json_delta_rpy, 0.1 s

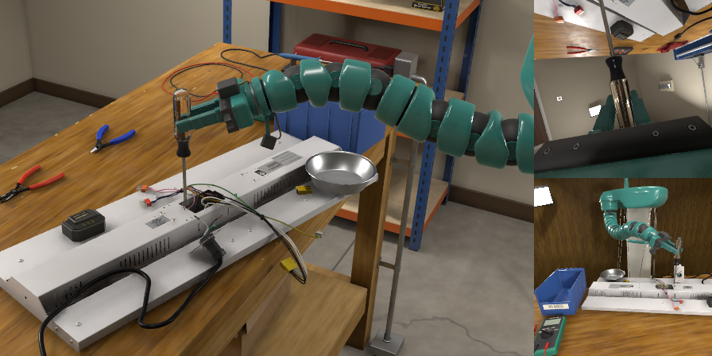R 568 594 231, 20 92 -32, -98 21 -1, 25. Camera -632 850 808, 82 -29 -49, -31 -95 3

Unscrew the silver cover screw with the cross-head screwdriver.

{"arm": {"position": {"x": 0.9, "y": 1.2, "z": 0.0}, "rotation": {"roll": -0.7, "pitch": 0.3, "yaw": -5.2}, "grip": 0.00}}
